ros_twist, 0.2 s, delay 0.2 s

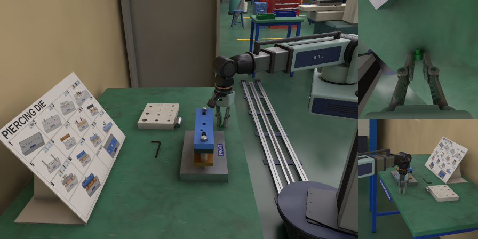R 451 391 17, 0 0 -100, 99 -13 0, 14. Base. Camera 175 1352 556, 39 -80 -46, -91 -42 -4

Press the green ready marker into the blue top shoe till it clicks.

twist: {linear: {x: 0.000, y: 0.000, z: 0.127}, angular: {x: 0.00, y: 0.00, z: 0.00}}
gripper: {position: 0.009}
cmd_vel: {linear: {x: 0.000, y: 0.000}, angular: {z: 0.00}}
